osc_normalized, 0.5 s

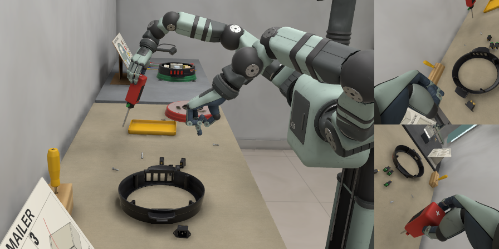R 621 -330 269, 23 -4 -97, 34 94 4, 37, tips 13 15 105, 17 64 105, 3 64 105, -10 54 101. L 433 199 274, 1 0 -100, -97 26 0, 0, tips 18 -38 67, 14 -40 105, 5 -37 62, -9 -34 56. Base. Camera 516 1115 611, -5 -94 -33, -100 4 5

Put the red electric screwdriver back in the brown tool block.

[-0.082, -0.030, 0.102, 0.109, 0.283, -0.440, 0.45, 0.000, 0.000, 0.000, 0.000, 0.000, 0.000, 0.000, 0.000, 0.000, 0.000, 0.000, 0.000, 0.001, 0.002, -0.001, 0.000, 0.000, 0.000, 1.00, 0.000, 0.000, 0.000, 0.000, 0.000, 0.000, 0.000, 0.000, 0.000, 0.000, 0.000, 0.000, 0.000, 0.000, 0.000]
